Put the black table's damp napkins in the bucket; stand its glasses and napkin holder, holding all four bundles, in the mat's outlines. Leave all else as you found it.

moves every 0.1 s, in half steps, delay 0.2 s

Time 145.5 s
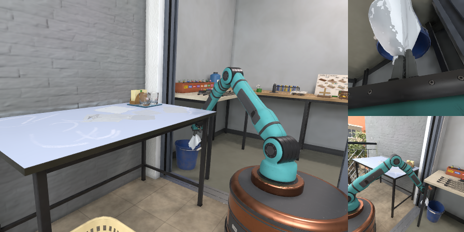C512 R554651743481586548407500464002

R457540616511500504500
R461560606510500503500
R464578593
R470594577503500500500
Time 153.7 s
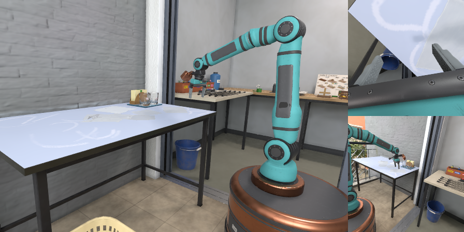C512 R537545621494598517415504447101

R383512425496488498500
R384510424496488498500
R384512427496486498500
R384510427494486499500
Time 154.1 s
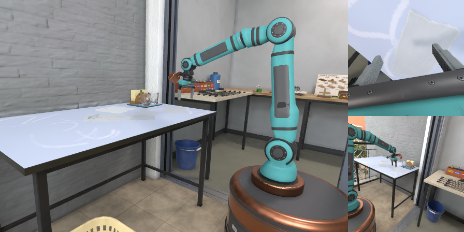C512 R517547608495599514419505441101

R385512428494488499500
R384510427494488499500
R385510425496488498500
R385510425496488498503
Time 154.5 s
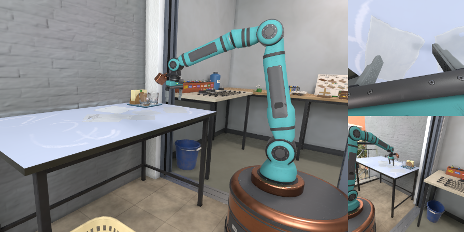C512 R497548595496599511424505435101

R387510427496488498500
R385510428494488499500
R387510427494488499500
R387508427494488499500
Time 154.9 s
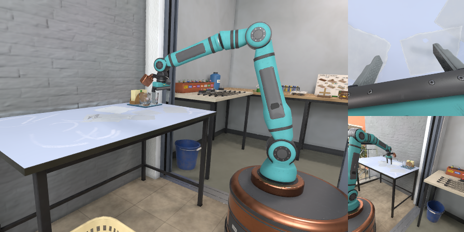C512 R476550582497600509429505429104

R387508427496488498500
R387508427496488498500
R387510427494488499500
R388508429494488499500
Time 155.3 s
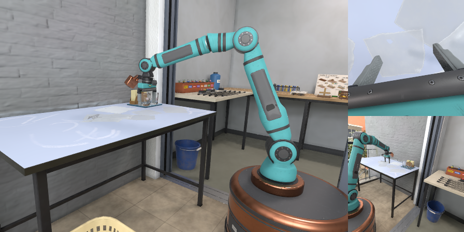C512 R456552569498600506435504424104

R388508429496488501500
R388508429496488501500
R392508431496488501500
R397506434494488499500
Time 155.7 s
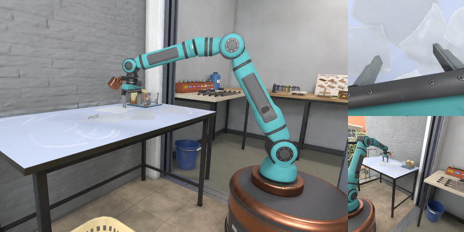C512 R435554555499600504441503419104

R411504444496490498500
R430504455497492500500
R460500472
R483498487
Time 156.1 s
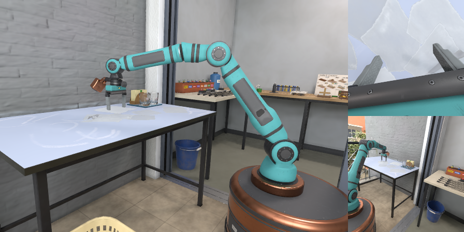C512 R416556543500600501447501415104

R499496498498500501500
hold
hold
hold
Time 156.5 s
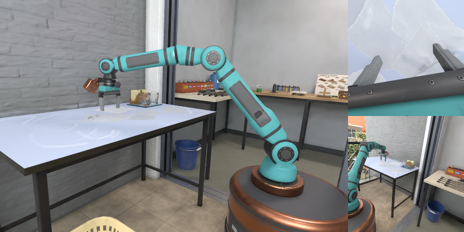C512 R411556540500600501449501414104

hold
hold
R504496502
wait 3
R503516500
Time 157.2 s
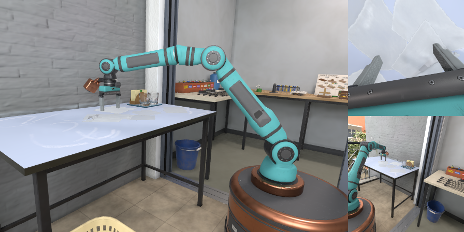C512 R411557540500600500449500414104

R503534500
R501548502
R500548500
R501540502
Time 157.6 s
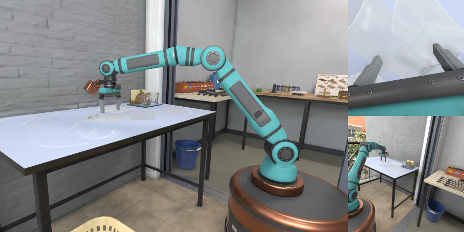C512 R411562540500600500449500414104

R503532500
R503518500
hold
hold
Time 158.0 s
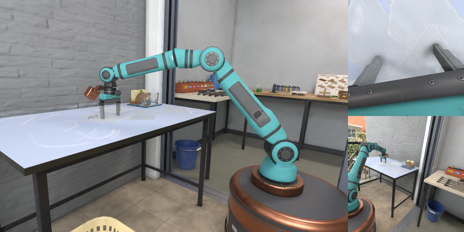C512 R411568540500600500449500414103

R503502500502500499460
R503502500502500499460
R503502500502500499460
R501502502502500499460
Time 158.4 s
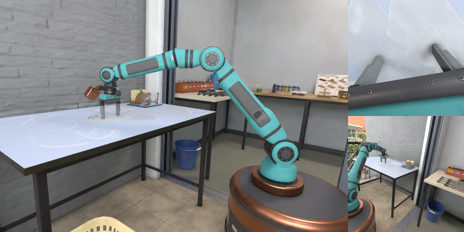C512 R411568540499600500449499414089

R501502502502500499460
R501502502502500499490
R504502502500500500490
R503502500500500500470
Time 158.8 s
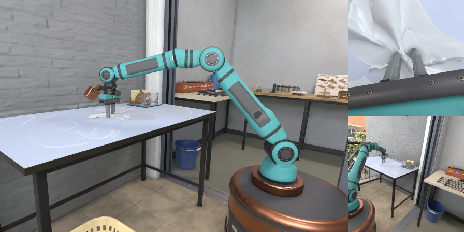C512 R411568540500600500449500414024

hold
hold
hold
R503494500
R504480502
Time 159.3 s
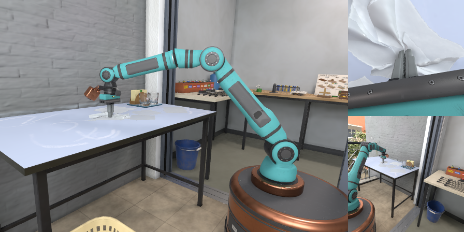C512 R411568540500600500449500414002

R509452506
R517420510
R525392514
R529376516
R529368519
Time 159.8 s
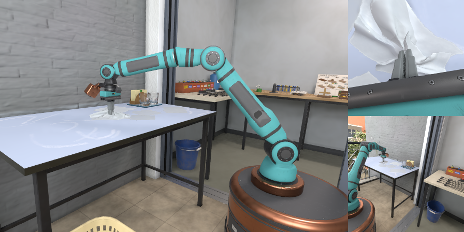C512 R412559541500600500449500414002

R533366521
R544372530502502499500
R558386539502504499500
R579410553503506500500
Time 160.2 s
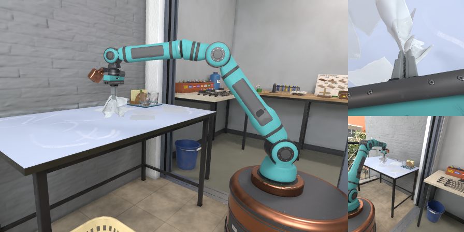C512 R416540544500600500449500414002

R595436564504510502500
R608464572504512502500
R611482577504512502500
R613494579504512502500
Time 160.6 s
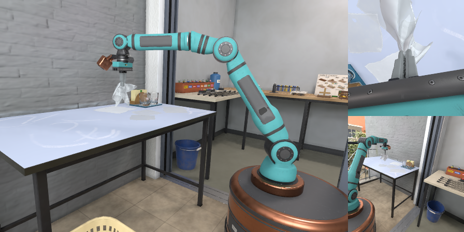C512 R428523552499600501446501416002

R614496577506512501500
R614496577506512501500
R614496577504512502500
R614496577504514502500
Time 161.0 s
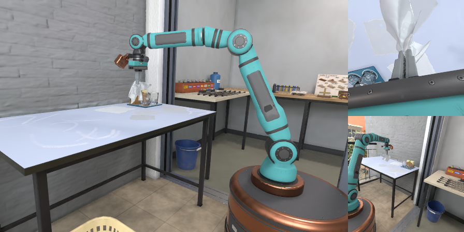C512 R448521566498600504439502421002

R615496579504514502500
R614496577506512501500
R614496577507512502500
R613496576505512504500
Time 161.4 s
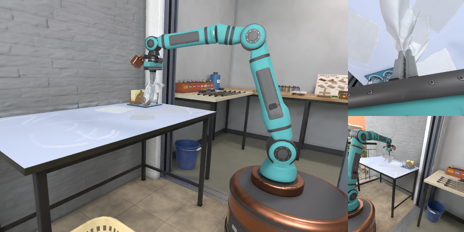C512 R468521580497600506433503426002

R613496576505514504500
R611498577504514502500
R606498573506512501500
R593498563504510502500
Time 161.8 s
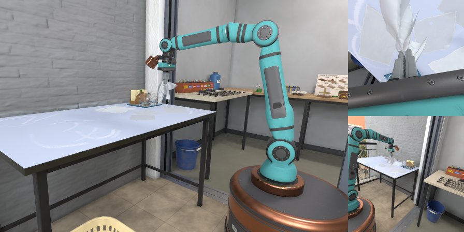C512 R488521594496599509428503431002

R573496548503508500500
R543498528
R518496511502502499500
hold
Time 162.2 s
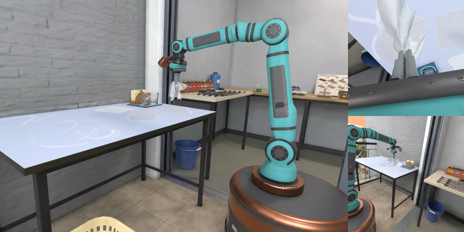C512 R505521605495599511423503436002

hold
R502498499
hold
hold
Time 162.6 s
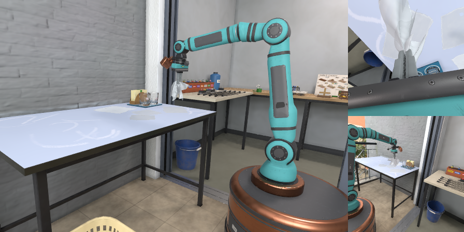C512 R507521607495599512422504437002

hold
R500500497
hold
hold
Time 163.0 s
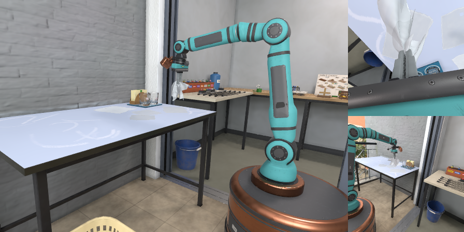C512 R507521607495599512422504437002

hold
hold
hold
hold
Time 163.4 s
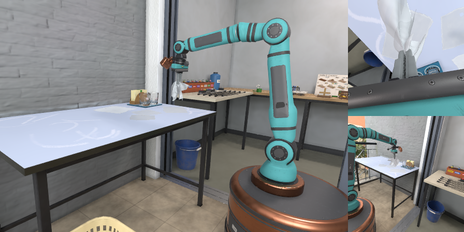C512 R507521607495599512422504437002

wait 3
R523496515501502502500
R549496533501506502500
R583494555502510503500
R600496565504512502500
R611496573505512504500
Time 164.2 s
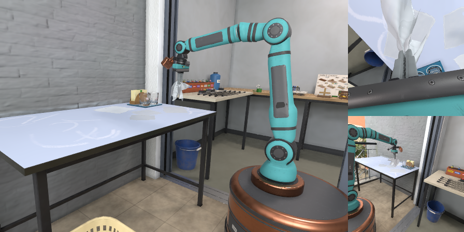C512 R510521609495599512422504438002

R612498574505512504500
R613496576505512504500
R613496576504514502500
R611496577504514502500
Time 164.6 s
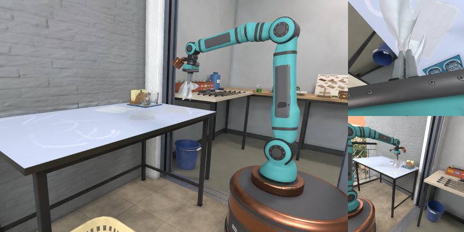C512 R528521622494599514417503444002

R613498576504514502500
R613500576505512504500
R612504574505512504500
R610514575505512504500
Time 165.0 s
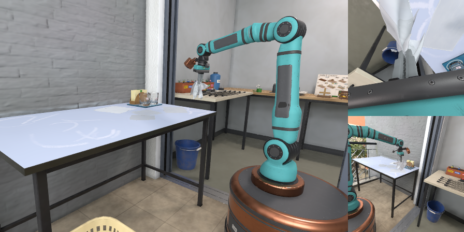C512 R548521636493598517413502451002

R608528572504512502500
R600548568504512502500
R591568562504510502500
R575590551504510502500
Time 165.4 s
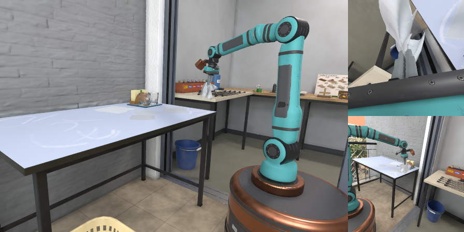C512 R567523649491598520410501457002

R561608539
R542620526503506500500
R527626517
R516630508
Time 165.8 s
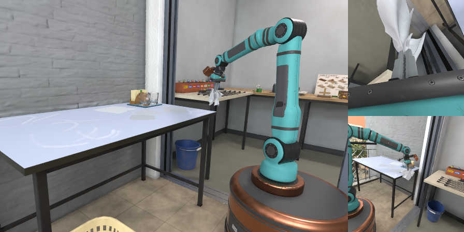C512 R581538659491597522407500463002

R507630502
R502632499
R499632498
R500632497
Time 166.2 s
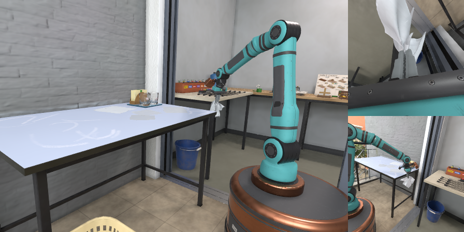C512 R585561662491597523407500464002

R499632498
R498630504501500502500
R496630511
R493628520503500500500
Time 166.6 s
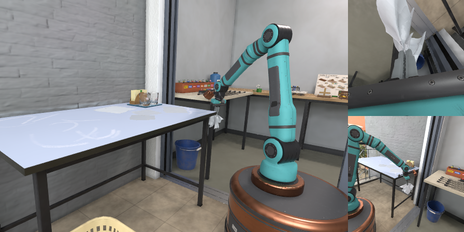C512 R585585662492597523407500464002

R487626529504500502500
R482622540505500504500
R479618553507500502500
R475608568507500502500
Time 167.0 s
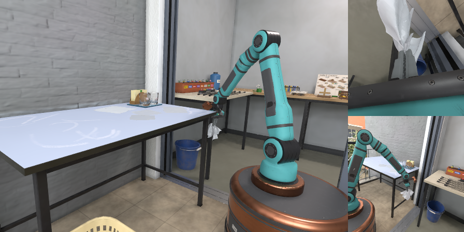C512 R584609665491597523407500464002

R469600580510500503500
R463586592511500504500
R460574601514500505500
R457560611514500505500
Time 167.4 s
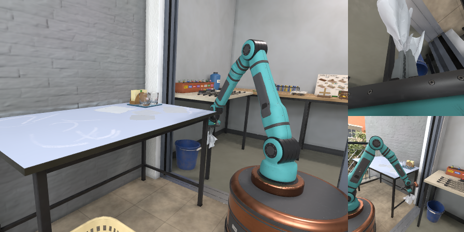C512 R579629677489596527407500464002

R457548616514500505500
R455536620514502505500
R451526623514500505500
R451518626515500507500
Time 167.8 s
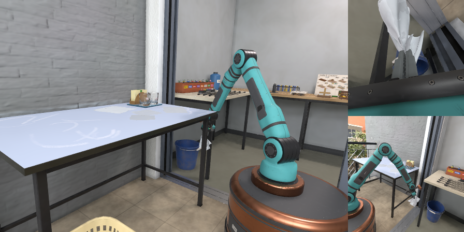C512 R572642696487593533407500464002

R451512628515500507500
R452510630515500507500
R451508628515500507500
R451508628516500505500
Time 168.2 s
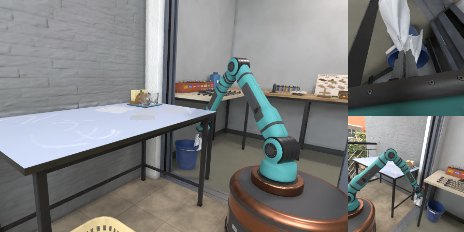C512 R563647718484590540407500464002

R451506628516500505500
R451508628514500505500
R452510627514500505500
R453522624514500505500
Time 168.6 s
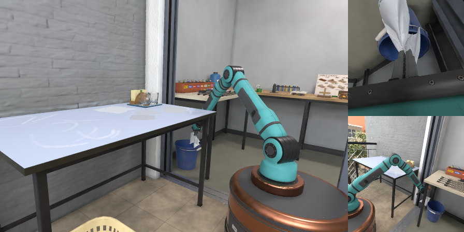C512 R555650740482586548407500464002

R455536618514500505500
R460560607
R464578596
R469594580
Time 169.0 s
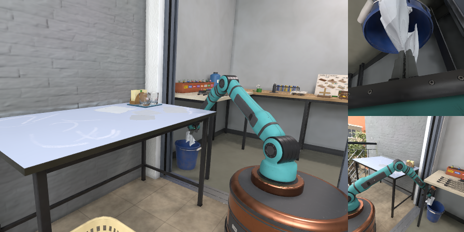C512 R546654762479582553407500464002

R474604569
R477608559500500500500
R477608557
R481592549
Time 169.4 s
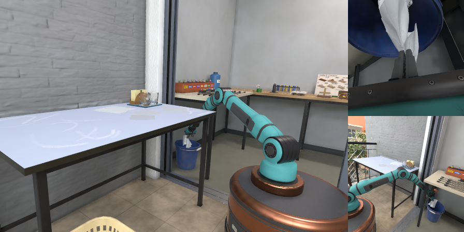C512 R540671778479581554407500464002

R486570538500500500540
R493536520500500500540
R496512508500502500540
R500498500500500500540
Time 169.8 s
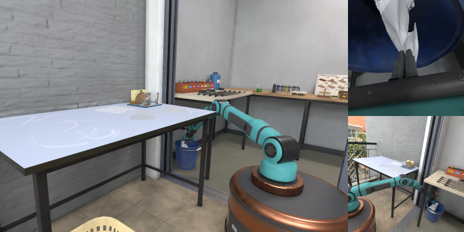C512 R537689787479582554407500464008

R500494500
hold
hold
hold
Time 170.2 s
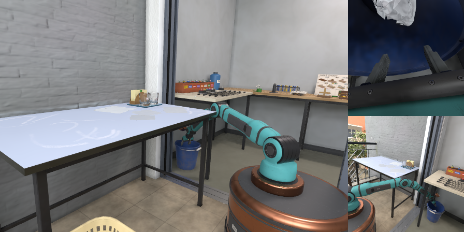C512 R536691788479582553407500464070

hold
hold
R499492498
hold
hold
